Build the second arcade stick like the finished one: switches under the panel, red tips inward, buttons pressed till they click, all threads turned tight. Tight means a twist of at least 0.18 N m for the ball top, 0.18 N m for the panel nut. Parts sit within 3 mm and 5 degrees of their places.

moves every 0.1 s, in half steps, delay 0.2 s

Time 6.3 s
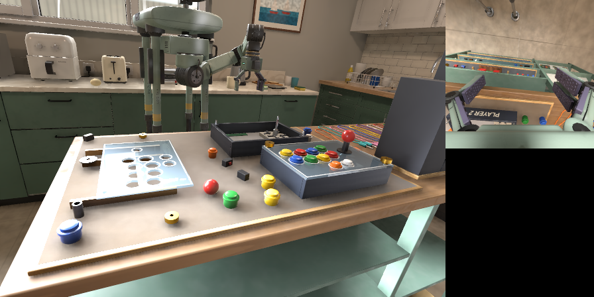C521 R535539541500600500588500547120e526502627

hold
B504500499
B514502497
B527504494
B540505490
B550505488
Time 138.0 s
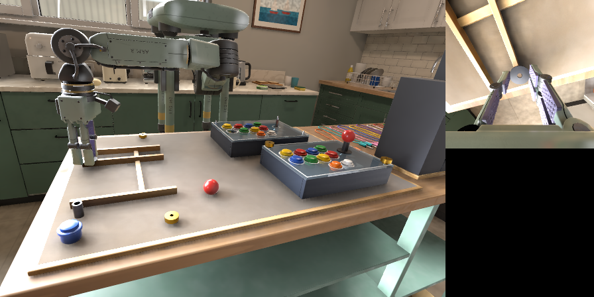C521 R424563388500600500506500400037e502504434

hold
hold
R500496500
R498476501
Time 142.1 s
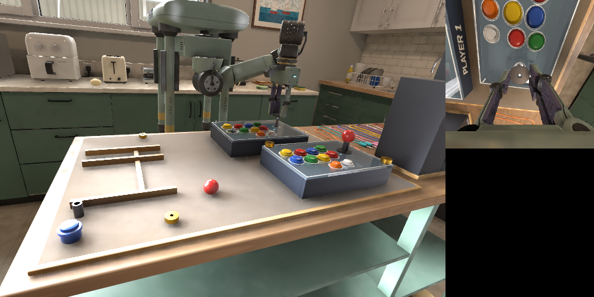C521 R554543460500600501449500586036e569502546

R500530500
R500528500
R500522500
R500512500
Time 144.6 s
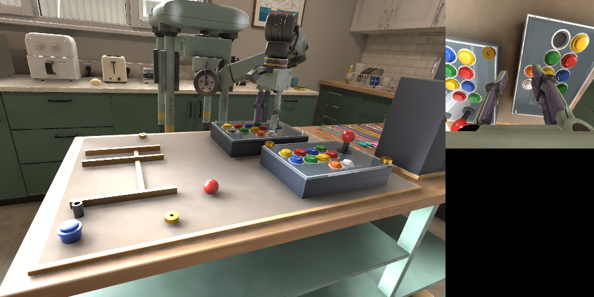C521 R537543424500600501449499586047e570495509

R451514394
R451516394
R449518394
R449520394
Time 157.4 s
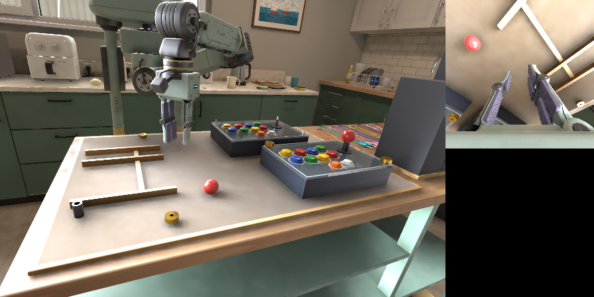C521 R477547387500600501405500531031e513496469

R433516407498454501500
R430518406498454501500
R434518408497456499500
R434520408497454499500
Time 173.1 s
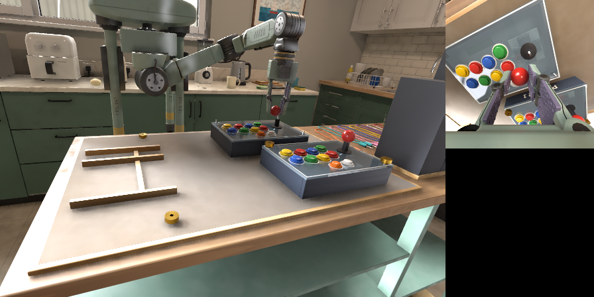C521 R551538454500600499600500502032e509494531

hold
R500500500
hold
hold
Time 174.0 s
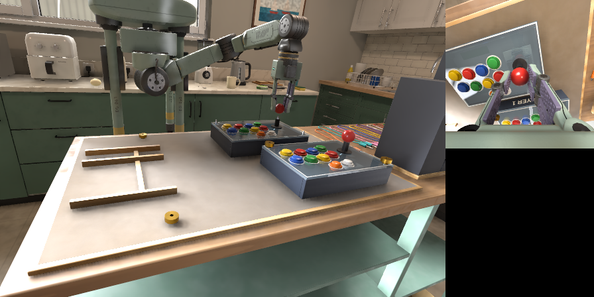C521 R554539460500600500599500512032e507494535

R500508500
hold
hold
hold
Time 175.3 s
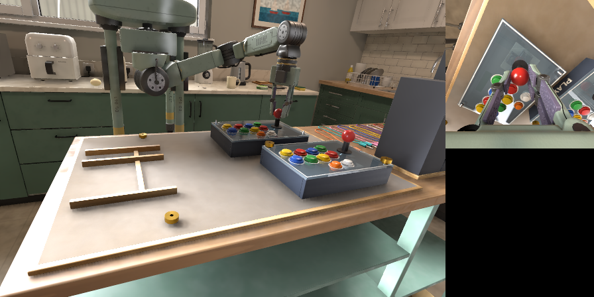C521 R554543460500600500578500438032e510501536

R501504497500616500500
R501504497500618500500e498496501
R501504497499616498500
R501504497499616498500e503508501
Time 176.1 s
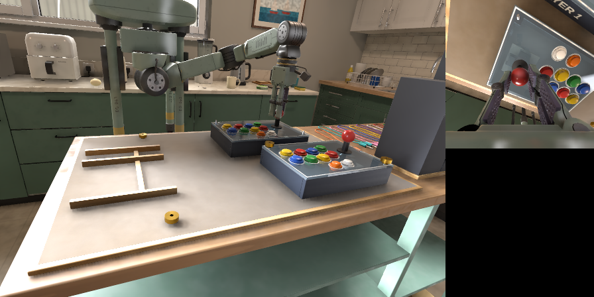C521 R554543460500600500426500433032e510503536

R501504497500618500500
R499504498500618500500e498496501
R499504498500616500500e497490499
R499504498500618500500
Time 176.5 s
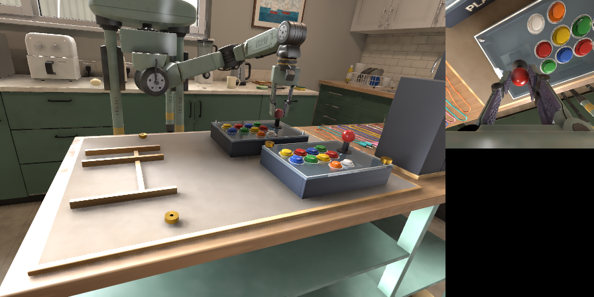C521 R555543460500600500401500515032e510504536

R499504498500614500500e500502500
R499504498500616500500e498498501
R499504498500616500500
R499504498500616500500e497498504
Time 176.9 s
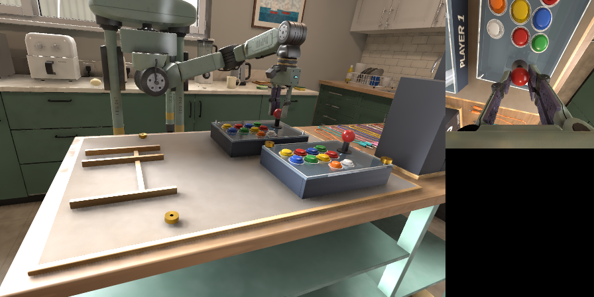C521 R555543460500600500448500585032e510503536

R499504498500618500500
R499504498500616500500
R499504498500610500500e507522501
R499504498500570500500
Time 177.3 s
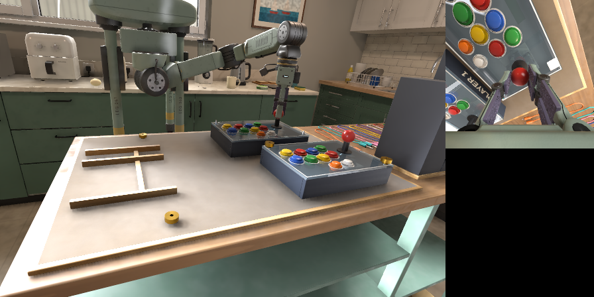C521 R555543460500600500531500595032e510503536

hold
hold
hold
R500500500
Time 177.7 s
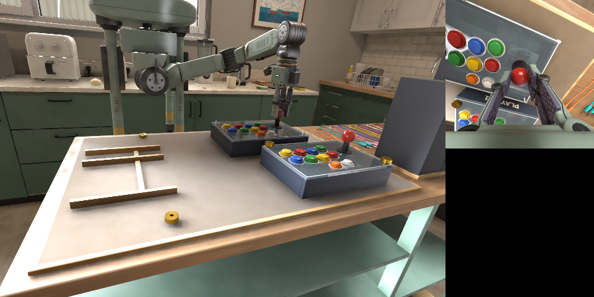C521 R554543460500600500574500567032e512506535

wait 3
R500502500500462500510
R499502498500422500500
R499502498500398500500
R500500500500386500500
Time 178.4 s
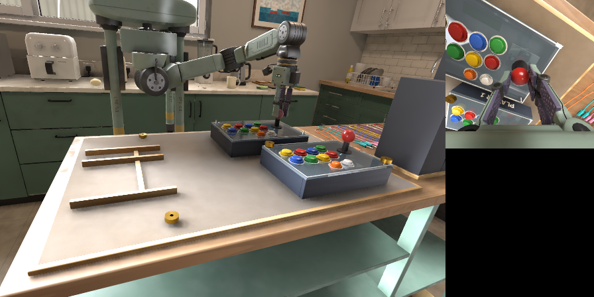C521 R554543460500600500560500580034e511506536

R501500502500382500500
R501500502500382500500
R500498500500382500500e485464501
R502500499499382498500e488472500
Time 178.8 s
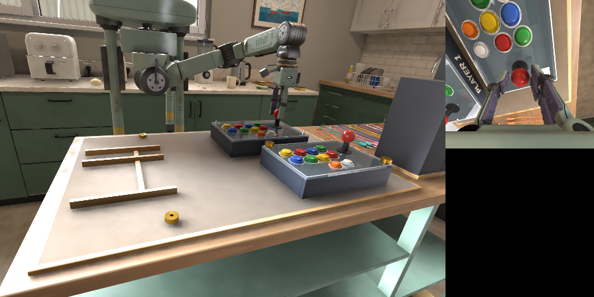C521 R554543460500600500469500595042e509499536

R500500500499382498500e496494502
R500500500498380501500
R500500500498384501500e502504499
R500498500500382500500
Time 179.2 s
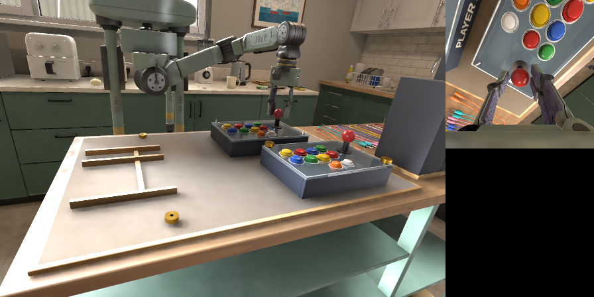C521 R554543460501600500411501545042e507496536

R500500500500384500500e502504499
R500498500500384500500e503504501
R500500500498384501500e500500500
R500500500500382500500e500500500
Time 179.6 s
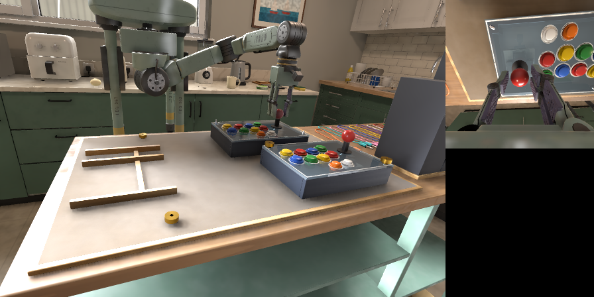C521 R554543460501600500409500460042e507496536

R500500500500382500500
R500500500500382500500e502502499
R498500501500382500500e503506501
R500500500498384501500e503508501
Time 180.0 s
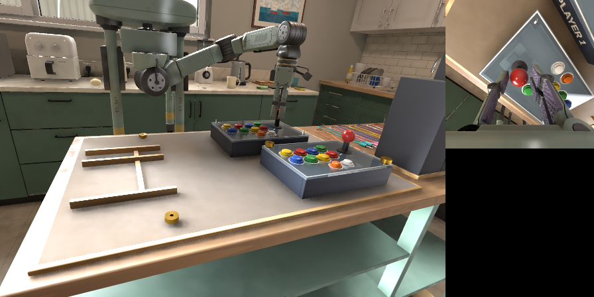C521 R555543460501600500475500403042e507495536

R500498500500382500500
R500500500500384500500e504504498
R500500500500384500500
R500502500498382501500e501504502
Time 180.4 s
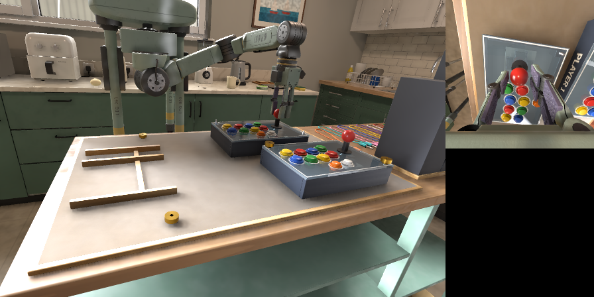C521 R554543460501600500559500419042e507495536

R498498501500382500500e501504502
R500500500500390500500
R500500500500432500500
hold
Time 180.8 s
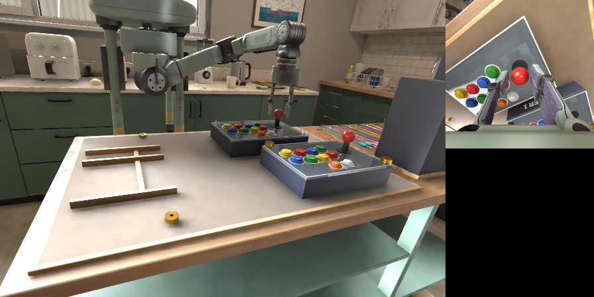C521 R554543460501600500600499504042e507494536

hold
hold
R500500500500538500485
R500500500500578500500
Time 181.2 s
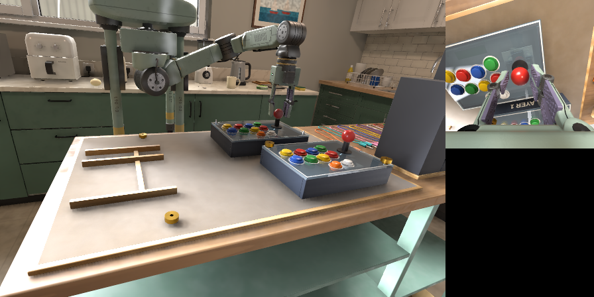C521 R554543460501600500599499515042e506494536

R502500499500602500500
R500500500500612500500
R500500500500618500500
R500500500500618500500e516536496
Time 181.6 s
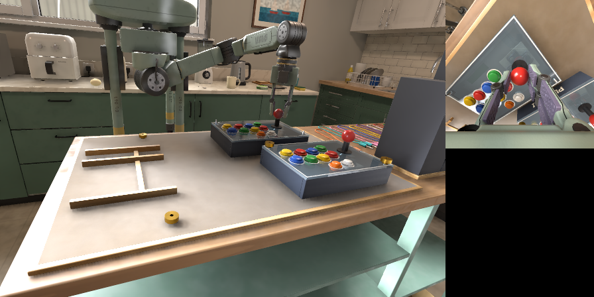C521 R554543460500600500590500456033e508497536

R502500499500620500493e506514499
R502500499500618500504e498498501
R502500499500618500500
R502500499500620500500e500500500
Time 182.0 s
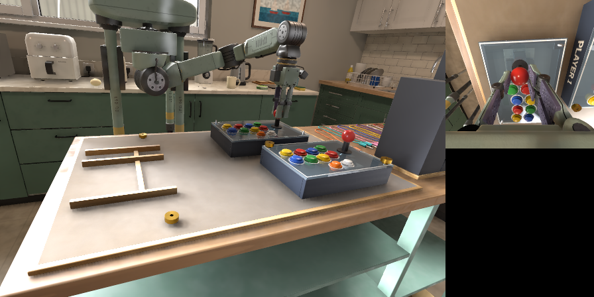C521 R554543460500600500523500403032e510503536

R502500499499620498500
R501500497499620498500e500500500
R501500497500618500500e496490500
R501500497500618500500
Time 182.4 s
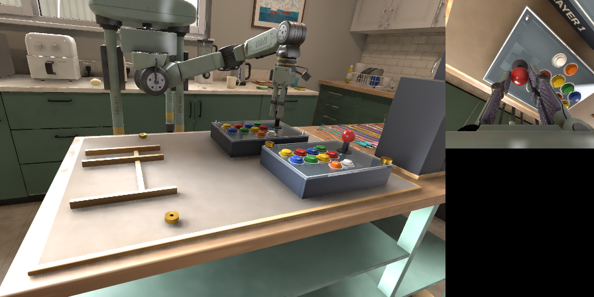C521 R554543460500600500438500421032e510504536

R501500497499618498500e502502499
R501500497499618498500e498496501
R501500497500618500500
R500500496500616500500e497494499
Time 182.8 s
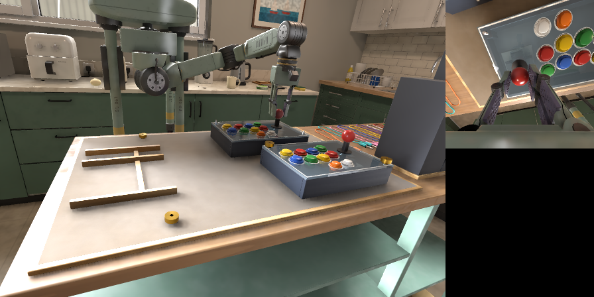C521 R555543460500600500400500499032e510503536

R498500496499620498500e496492502
R498500496499618498500
R498500496500618500500e498498501
R499500498498618501500e499494498
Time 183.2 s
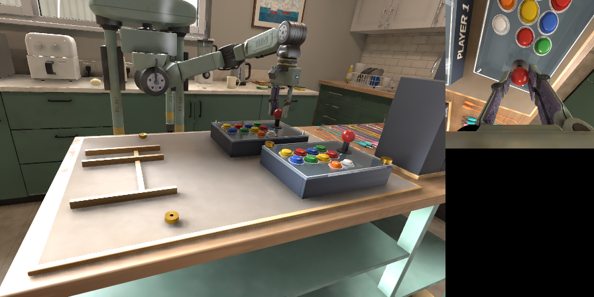C521 R555543460500600500436500577032e510503536

R499500498498618501500e498498501
R499502498500620500500e498496501
R497502499500618500500
R497502499500608500500
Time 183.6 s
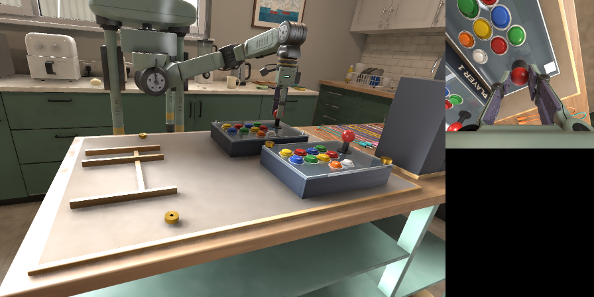C521 R555543460500600500520500598032e510503536

R497502499500568500500
R499500498500524500500
hold
hold
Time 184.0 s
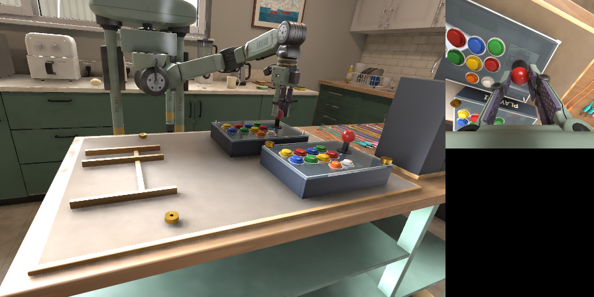C521 R555543460501600500574500567032e511506536

R500500500500462500510
R500500500500420500509e489478506
R498500501500396500500
R500500500500388500500
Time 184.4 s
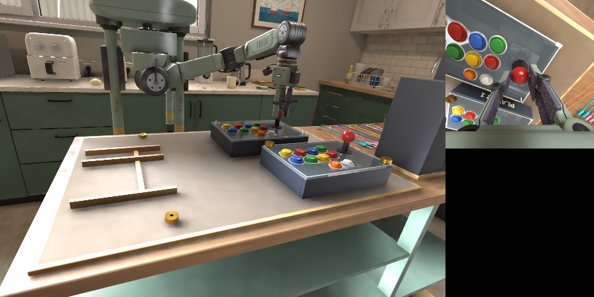C521 R555543460500600500560500580037e511505536

R500500500498384501500
R500500500498380501500
R500500500500384500500
R500500500500382500500e496488497
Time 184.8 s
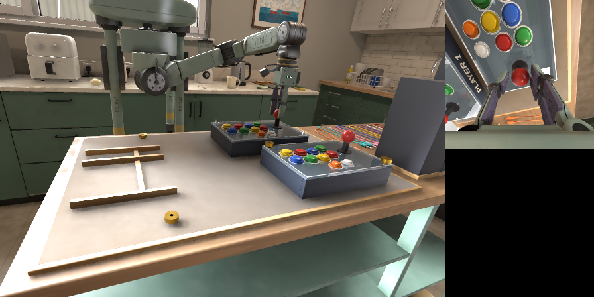C521 R554543460500600500469500595042e508498536

R500500500500384500500
R500500500500384500500e501504502
R500498500500382500500
R500500500500384500500e500502500
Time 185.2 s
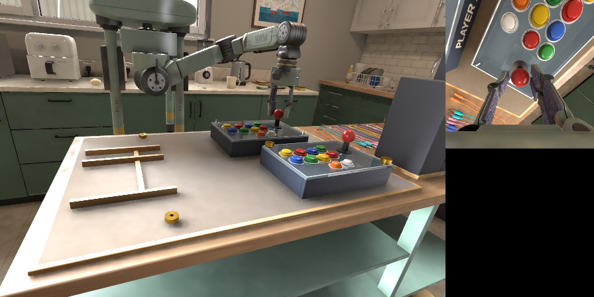C521 R554543460500600500411500545042e507495536

R501500502500384500500e501504502
R500500500498382501500e500500500
R500500500500380500500e501504502
R500500500500384500500
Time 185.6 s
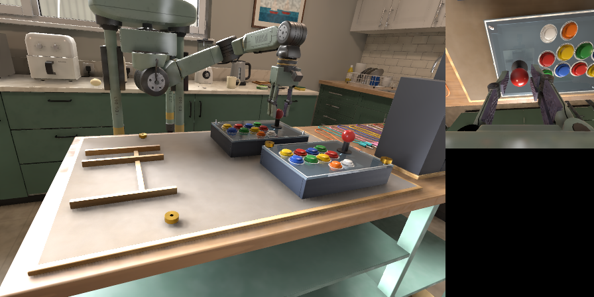C521 R555543460500600500409500459042e507496536

R500500500500382500500e502502499
R500500500500380500500
R500500500500380500500e501504502
R500498500500384500500e499502503
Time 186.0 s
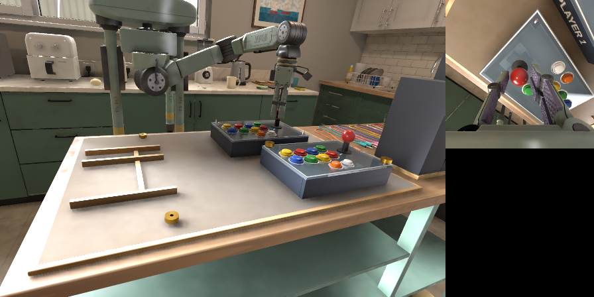C521 R554543460500600500475500403042e507496536

R500500500500382500500e503508501
R500500500500382500500e500502500
R500502500500382500500e500500500
R500500500500382500500e500500500
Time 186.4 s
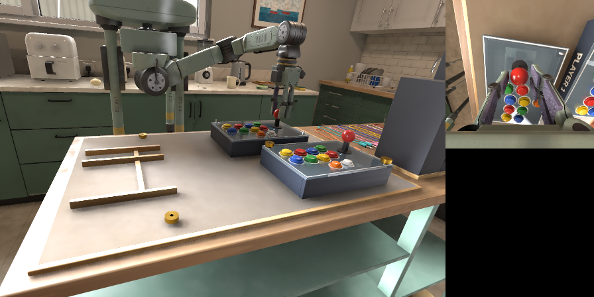C521 R554543460501600500559500419042e507496536

R500500500498382501500e496494502
R500500500498390501500e497492499
R500500500500432500500
R500500500500474500500
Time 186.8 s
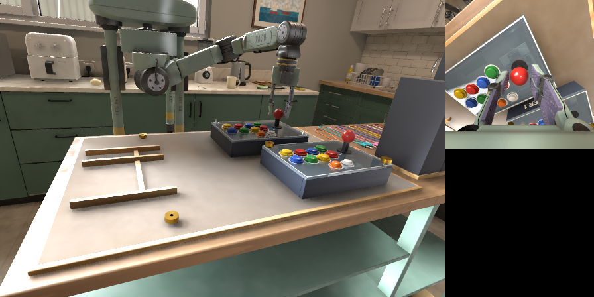C521 R555543460501600500600499494042e507495536

hold
hold
R500500500500540500486
R500500500500580500500
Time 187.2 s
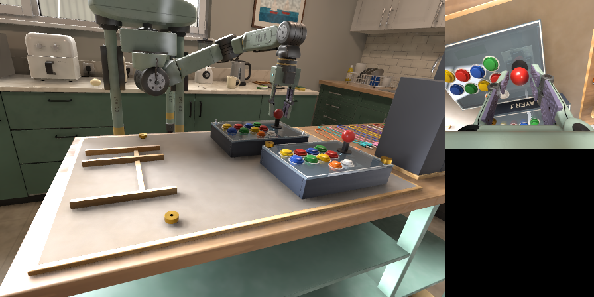C521 R555543460501600500599499515042e507494536

R500500500500602500500
R500500500502612499500
R500500500502614499500
R502500499500618500500
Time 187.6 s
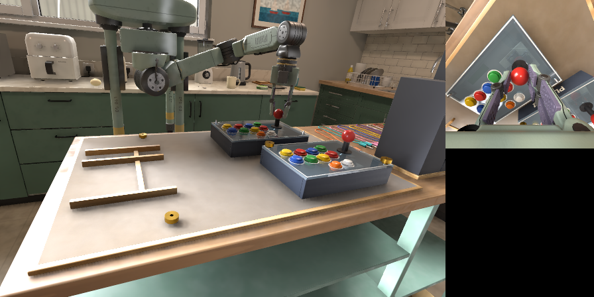C521 R554543460500600500584500446033e509500536

R502500499500618500493e504512500
R502500499500616500504
R502502499500620500500e503510501
R502502499500618500500e496494502
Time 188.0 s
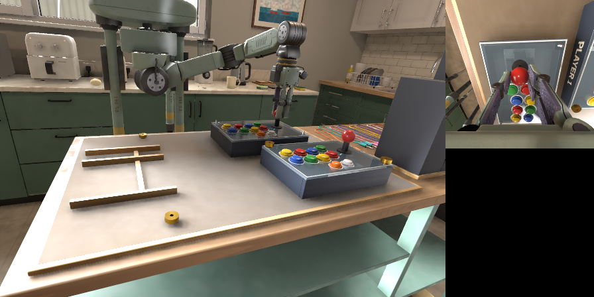C521 R554543460500600500523500403032e510503536

R502500499500616500500
R501500497500620500500e498496501
R501500497500618500500e497492499
R501500497499618498500
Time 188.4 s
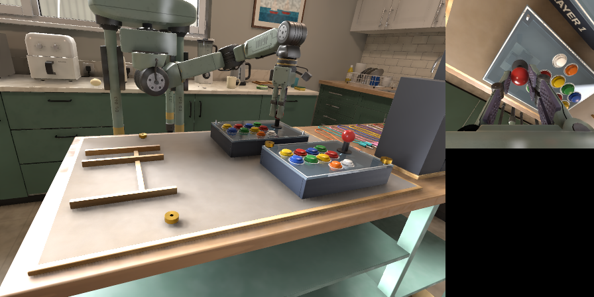C521 R554543460500600500438500421032e510504536

R501500497499618498500e500500500
R501502497500618500500e499494498
R501502497500616500500e502502499
R501502497500620500500e496494502
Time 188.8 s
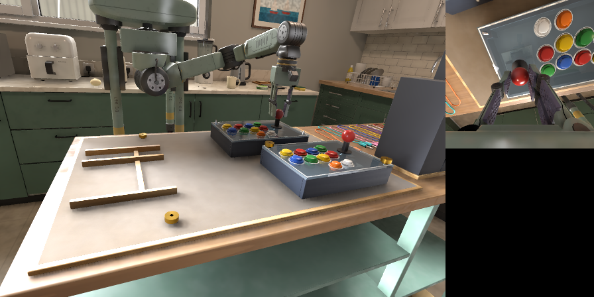C521 R555543460500600500400500498032e510503536

R499502498500620500500
R499502498500616500500e504508498
R499502498500618500500e498496501
R499502498500618500500
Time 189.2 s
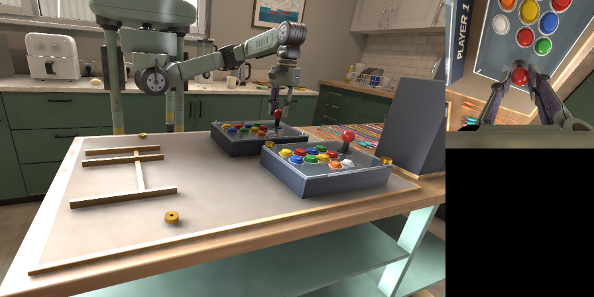C521 R555543460500600500436500577032e510503536

R499502498500620500500e498496501
R499502498500618500500e496492502
R499502498500618500500
R499502498500608500500
